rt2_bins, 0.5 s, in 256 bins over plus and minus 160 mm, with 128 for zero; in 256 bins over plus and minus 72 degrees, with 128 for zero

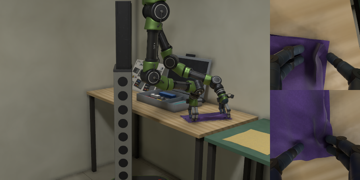R 345 -47 22, 0 1 -100, 20 -98 -1, 42, tips 0 -30 145, 12 29 147, -12 29 146. L 588 3 25, 22 -8 -97, 19 -97 12, 42, tips 0 31 145, 12 -29 147, -12 -29 147. Base. Camera -64 -2204 712, 1 97 -23, 100 -1 0

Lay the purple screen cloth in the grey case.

0 128 128 128 128 128 128 169 128 128 128 128 128 128 128 128 128 132 108 129 128 128 128 169 128 128 128 128 128 128 128 128 128 128 128 128
